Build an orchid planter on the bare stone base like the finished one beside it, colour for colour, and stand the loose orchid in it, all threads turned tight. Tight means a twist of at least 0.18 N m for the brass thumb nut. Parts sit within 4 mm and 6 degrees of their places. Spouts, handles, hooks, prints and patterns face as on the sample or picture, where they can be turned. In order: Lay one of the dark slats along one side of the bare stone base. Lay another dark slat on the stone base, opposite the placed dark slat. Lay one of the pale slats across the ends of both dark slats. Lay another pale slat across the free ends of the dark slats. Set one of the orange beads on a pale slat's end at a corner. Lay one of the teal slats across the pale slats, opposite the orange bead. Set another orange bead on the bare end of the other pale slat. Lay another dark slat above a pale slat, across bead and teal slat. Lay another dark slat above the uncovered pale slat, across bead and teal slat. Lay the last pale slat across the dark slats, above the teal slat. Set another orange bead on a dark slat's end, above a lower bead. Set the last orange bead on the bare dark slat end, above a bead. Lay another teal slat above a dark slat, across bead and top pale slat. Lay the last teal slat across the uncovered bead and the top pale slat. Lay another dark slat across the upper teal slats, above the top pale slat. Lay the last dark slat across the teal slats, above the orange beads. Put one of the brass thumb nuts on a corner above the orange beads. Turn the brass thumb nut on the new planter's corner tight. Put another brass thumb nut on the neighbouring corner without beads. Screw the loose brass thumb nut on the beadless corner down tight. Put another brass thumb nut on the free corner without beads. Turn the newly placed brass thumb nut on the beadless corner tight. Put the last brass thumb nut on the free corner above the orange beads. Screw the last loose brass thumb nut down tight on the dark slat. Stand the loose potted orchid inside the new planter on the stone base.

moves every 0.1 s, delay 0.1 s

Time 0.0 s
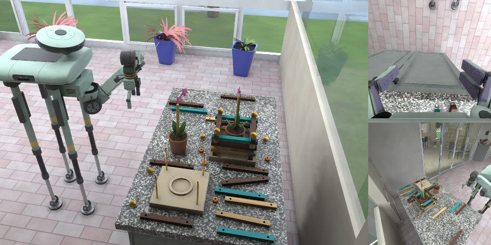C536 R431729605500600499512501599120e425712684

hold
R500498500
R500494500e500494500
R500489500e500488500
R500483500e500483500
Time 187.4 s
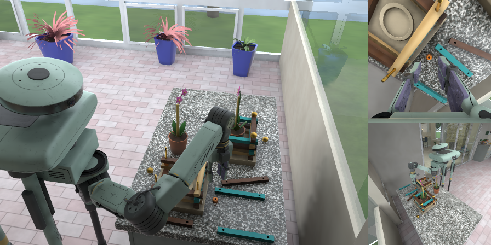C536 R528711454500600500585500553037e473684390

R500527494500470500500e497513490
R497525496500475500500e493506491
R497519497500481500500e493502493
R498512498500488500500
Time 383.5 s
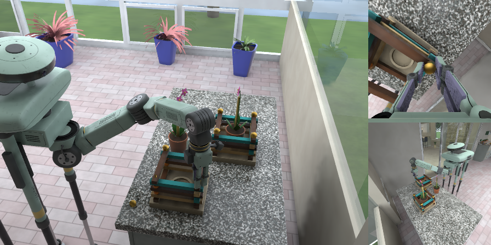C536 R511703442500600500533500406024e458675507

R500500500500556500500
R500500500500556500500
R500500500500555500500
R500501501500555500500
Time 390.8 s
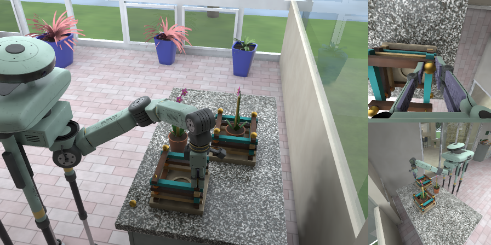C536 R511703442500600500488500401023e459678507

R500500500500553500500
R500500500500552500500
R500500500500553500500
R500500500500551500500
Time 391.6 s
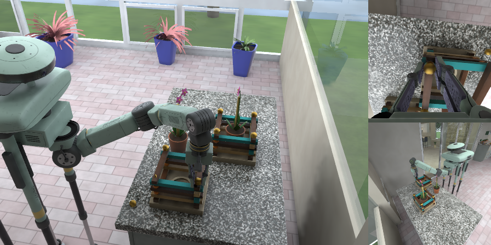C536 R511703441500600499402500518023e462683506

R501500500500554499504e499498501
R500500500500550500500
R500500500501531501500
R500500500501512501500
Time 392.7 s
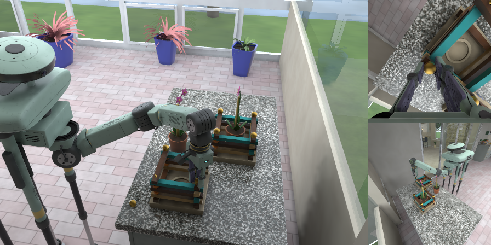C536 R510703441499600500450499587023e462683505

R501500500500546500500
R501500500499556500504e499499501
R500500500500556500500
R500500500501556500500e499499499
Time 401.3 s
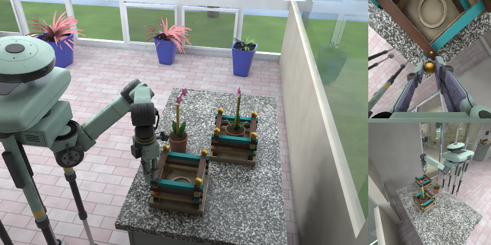C536 R469699445500600500564500423023e449670528

R505498500500487499500
R502499500500493499500
R501499500
hold
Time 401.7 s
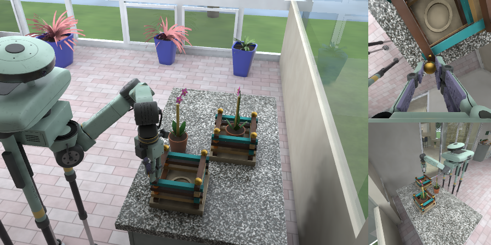C536 R471698445500600500576500435023e449669527

R500500500500500500500
R500500500
hold
R501500501
R503500505
R506500509
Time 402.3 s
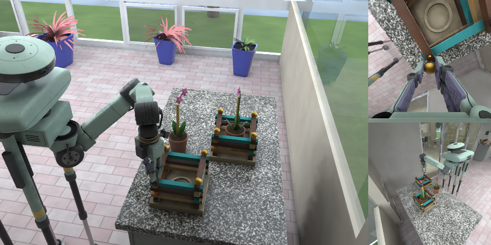C536 R471699445500600500576500435023e449669527

R506501509
R505502506
R503504503
R501505501
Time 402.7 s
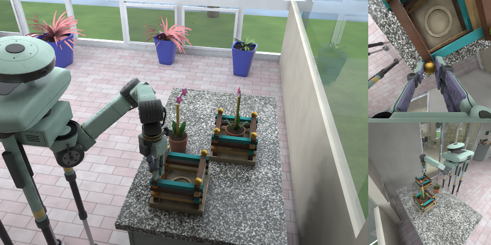C536 R474699449500600500576500435023e449670529

R500506500
R500505500
R500505500
R500503500
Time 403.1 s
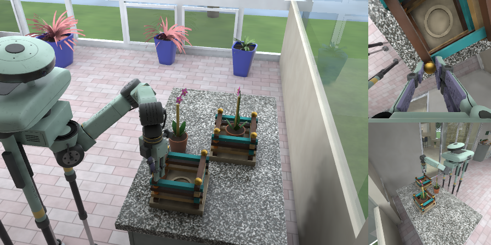C536 R474701449500600500576500435023e449671530

R500502500
R500501501500503500500
R501502500500522500500
R501502500500542500500
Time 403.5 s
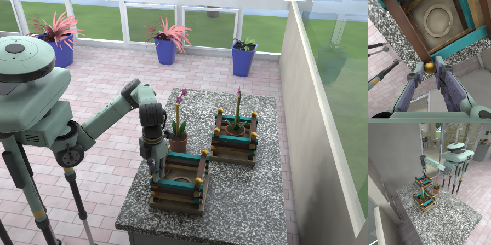C536 R474702449500600500575500434023e449672530

R501502500500553500500e518526495
R501502500500554500500e512518496
R501502500500555500500e507510497
R501502500500554500500e501502500
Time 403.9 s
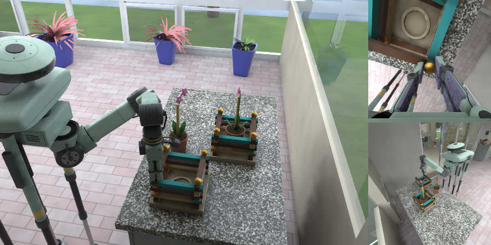C536 R474702449500600500505500400023e455679528

R501502500500554500500e501502499
R501502500500555500500e501502500
R501502499500555500500e500500500
R501502499500554500500e499499500
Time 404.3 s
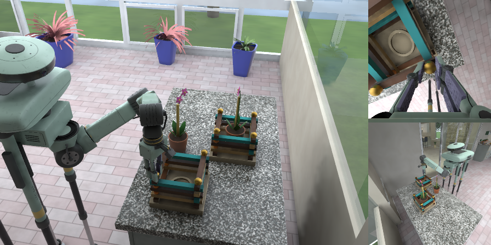C536 R474702449500600500433500426023e455680528

R501502499500556500500e499499500
R500502499500554500500e499499501
R500502499500555500500e502502499
R500502499500554500500e501501500
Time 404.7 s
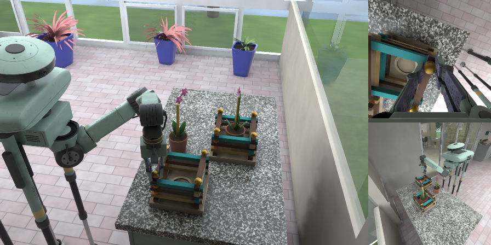C536 R474702448500600500400500497023e455679528

R500502499500555500500e501501499
R500502499500554500500e501501499
R500502499500555500500e500500500
R499502499500555500500e502502499
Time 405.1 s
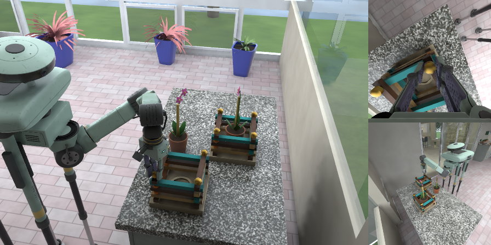C536 R474702448500600500428500570023e455680528

R499502500500556500500e500501500
R499502500500556500500e501502500
R499502500500555500500e500501500
R499502500501554500500e498497501
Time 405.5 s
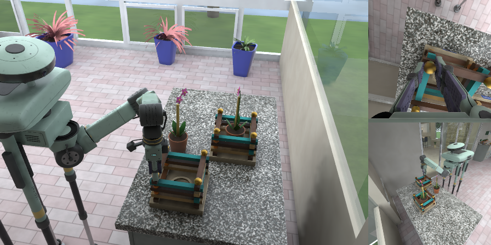C536 R474702448500600500501500600023e455680528

R499502500501554500500e502502499
R499502500500555500500e502503500
R499502501501556500500e504506498
R500502501501551500500e506510497
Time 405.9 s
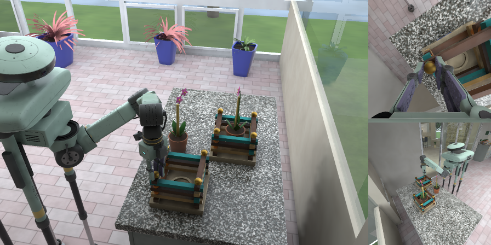C536 R474702449500600500565500576023e455681528

R500502501501532500500
hold
R500501500500502500500
hold
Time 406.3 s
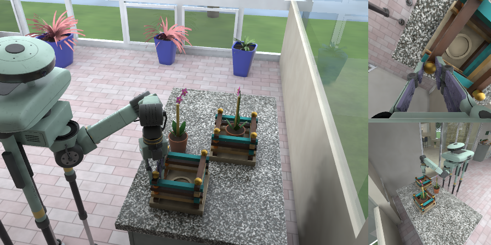C536 R474702449500600500593500537023e457683527

R500502500501500500510
R500502500501496500507
R500501500500488500500
R500500500500471500500
R500500500500454500500e486479506
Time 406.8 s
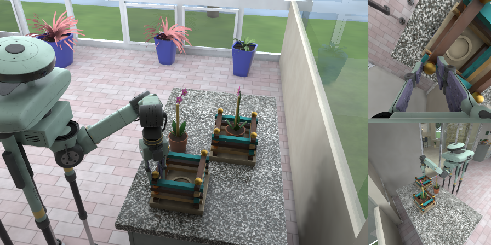C536 R474703449500600500590500544030e457683527

R501500499500446500500
R500499500500445500500
R500500500500445500500e490487504
R500500500500445499500e494493503
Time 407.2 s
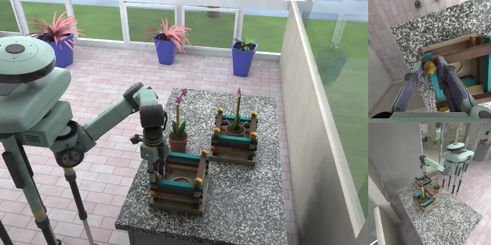C536 R474703448499600501536500593030e451673529

R500500500500445499500e497497502
R500500500499445500500e501502501
R500500500499444500500e499500501
R501500500500444500500e499498500
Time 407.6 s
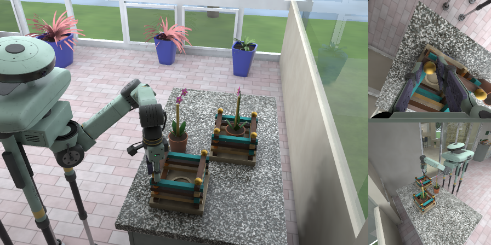C536 R474703448500600500466500594030e449672530

R500500500500444500500e501501500
R500500500500445500500e503504500
R500500501500445500500e499499500
R500500500500445500500e499498500
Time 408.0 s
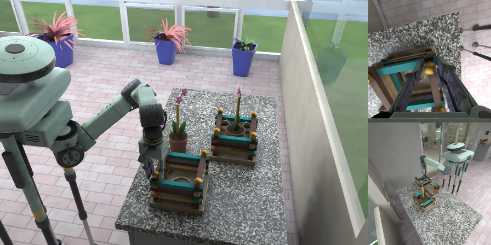C536 R474703448500600500408500538030e449672530

R500500500500445500500e501501500
R500500500500445500500e501501500
R500500500500445500500e500501500
R500500500500444500500e500500500
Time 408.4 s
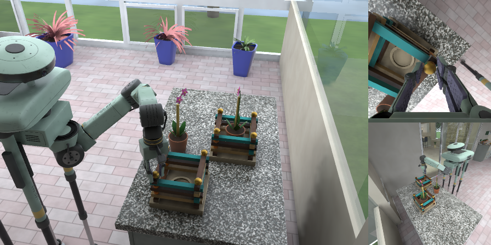C536 R474703449500600500413500450030e449672530

R500500500500445500500e499499500
R500500500500445500500e499499500
R499500500500444500500e499499500
R499500500500445500500e499498500
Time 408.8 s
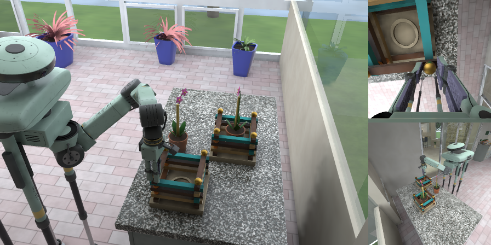C536 R474703449500600500469500405030e449672530

R500500500500444500500e500500500
R500500500500444500500e503503499
R500500500500445500500e500499499
R500500500500445500500e498497499
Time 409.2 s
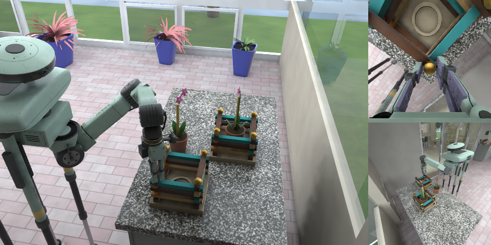C536 R474703449500600500549500413030e449672530

R500500500500445500500
R500500500500449500500e487483500
R500500500500468500500
R500500500500488500500
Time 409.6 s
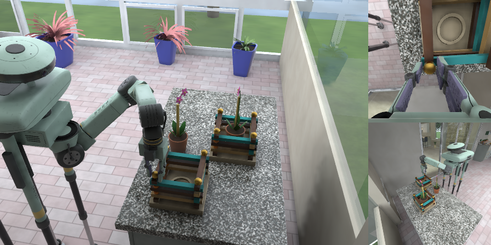C536 R474703449500600500597500475030e446667530

R500500500500498500500
hold
hold
R500500500500505500491
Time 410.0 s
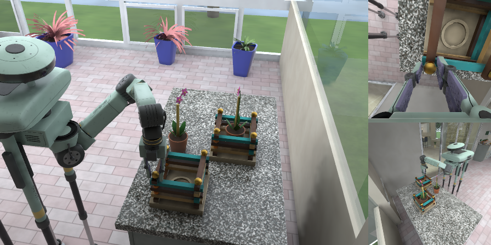C536 R474703448500600500600500495030e445666530

R500500500500513500500
R500500500500530500500
R500500500500546500500e518523498
R500500500500554501500
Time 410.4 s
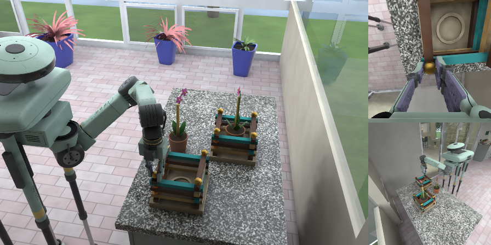C536 R474703449500600500593500464024e447669530

R500500500500555501500
R500500500500556500497
R500500500500555500500e507511498
R500500500500555500500e501502500
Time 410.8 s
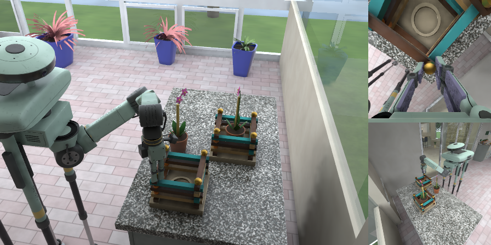C536 R474703449500600500546500411024e454679528

R500500500500554500500e502503500
R500500500500556501500e500500500
R500500500500555501500e501501499
R500500500500556500500e501501500
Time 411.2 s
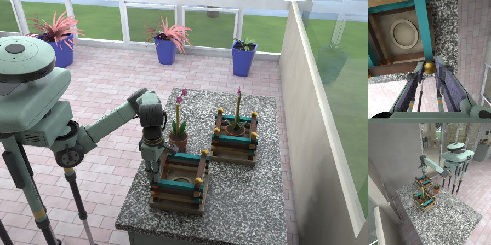C536 R474703449500600500467500406024e455680528

R500500500500555500500e498497501
R500500500500555500500e499499500
R500500500500556500500e500501500
R500500500500555500500e500500500
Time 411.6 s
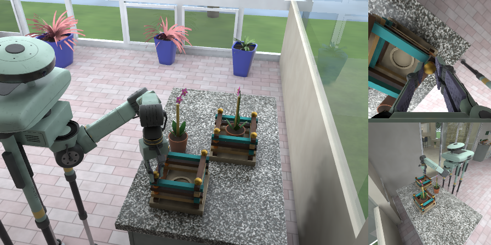C536 R474703449500600500404500470024e455680528

R500500500500555500500e502502499
R500500500500555500500e500500500
R500500500500556500500e498497501
R500500500500555500500e500500499
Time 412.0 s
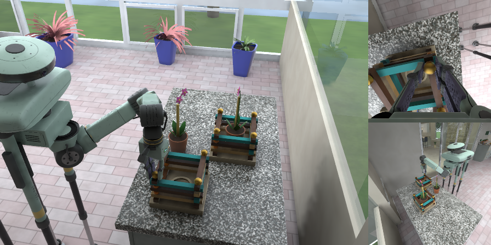C536 R474703448500600500413500550024e455680528

R500500500500555500500e500500500
R500500500500556500500e501501499
R500500500500555500500e501501500
R500500500500556500500e498497501
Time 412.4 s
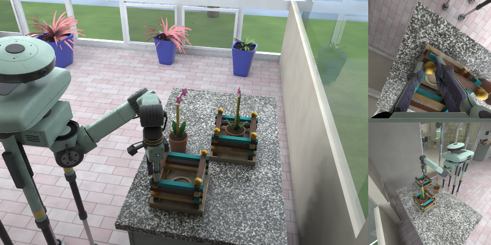C536 R474703449499600500477500597024e455680528

R500500500500556500500e499499500
R500500500500556500500e500501500
R500500500500555500500
R500500500500555500500e508512496
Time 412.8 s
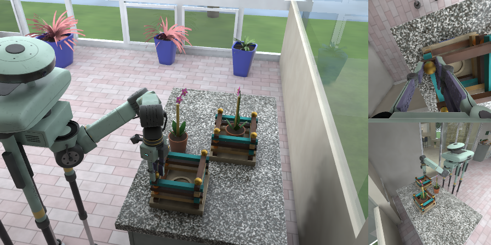C536 R474703449500600500547500588024e455680528

R500500500500552500500e504507499
R500500500499532500500
R500500500499513500500
hold
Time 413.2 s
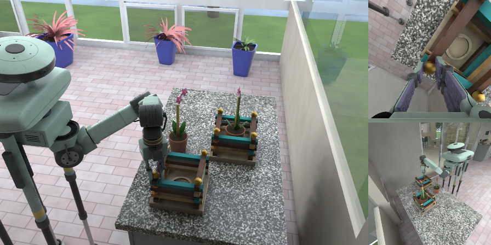C536 R474703449500600500593500537024e457684527

hold
R500500500500495500507
R500500499500487500500
R500500499500470500500e491485504
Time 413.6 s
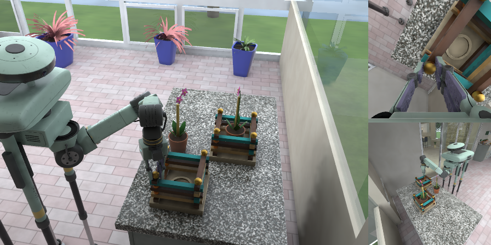C536 R474703449500600500592500539024e457684527

R500500500500454500500
R500500501500447500500
R500500500500444500500e482476506
R501500500499444500500e487483504
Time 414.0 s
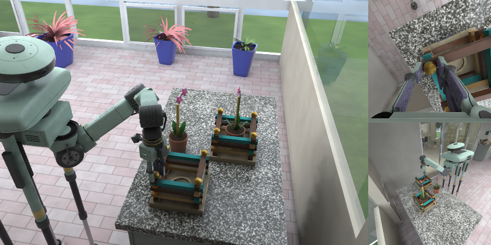C536 R474703448500600500546500589031e453676529

R500499500499444500500e494493502
R500500500500444500500e500500501
R501500500500444500500e502503500
R500500500500444500500e499500501
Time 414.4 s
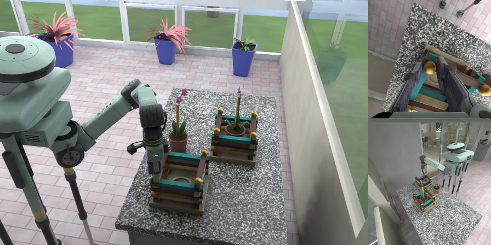C536 R474703448500600500466500594031e449672530

R500500500500444500500e498499501
R500500500500445500500e501501501
R500500500500444500500e499499501
R500500500500445500500e498498501
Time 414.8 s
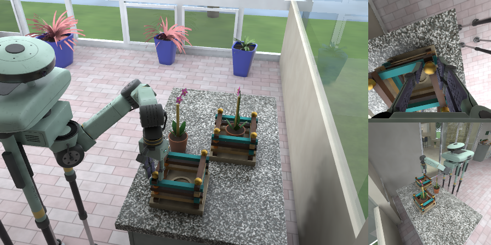C536 R474703448500600500408500539031e449672530

R500500501500444500500e501502500
R500500501500445500500e503504500
R500500500500445500500e499498500
R500500500500444500500e499498500
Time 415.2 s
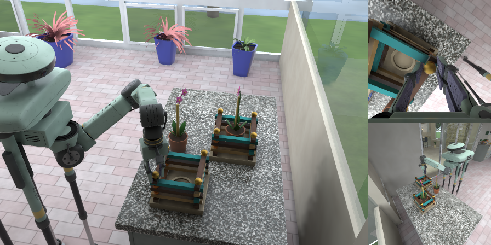C536 R474703449500600500409500458031e449672530

R500500500500444500500e501501500
R500500500500444500500e501501500
R500500500500444500500e500500499
R499500500500445500500e499500500
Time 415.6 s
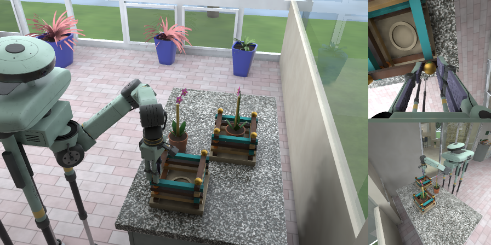C536 R474703449500600500470500405031e449672530

R500500500500445500500e499499500
R500500500501445500500e500499499
R500500500501444500500e502502499
R500500500500445500500e500499500
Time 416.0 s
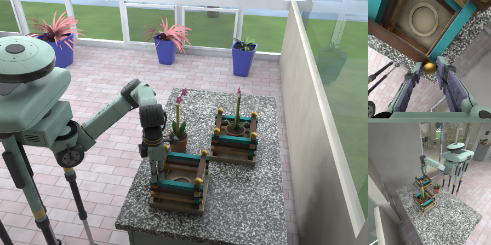C536 R474703449500600500550500413031e449672530

R500500500500445500500e498497501
R499500500500445500500e492490501
R500500499500448500500
R500500500500467500500
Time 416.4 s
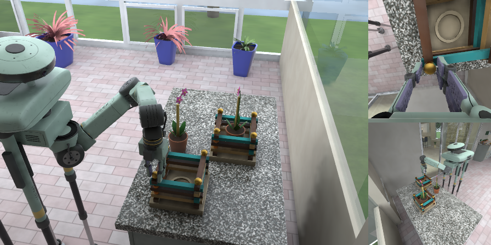C536 R474703449500600500597500477031e448670530

R500499500500489500500
hold
R500500500500500500500
hold
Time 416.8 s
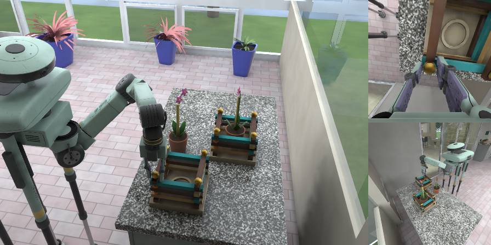C536 R474703448500600500600500496031e445666530

R500500500500501500491
R500500500500505500500
R500500500500512500500
R500500500500530500500e513516500
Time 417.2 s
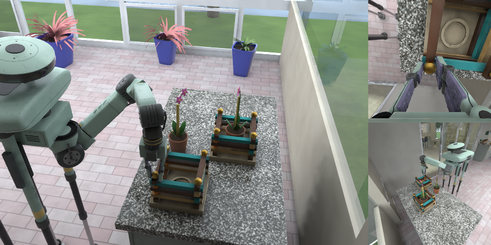C536 R474703448500600500600500490024e445666530

R500500500500546500500
R500500500500554500500
R500500500500555500496
R500500500500554500500e517526495
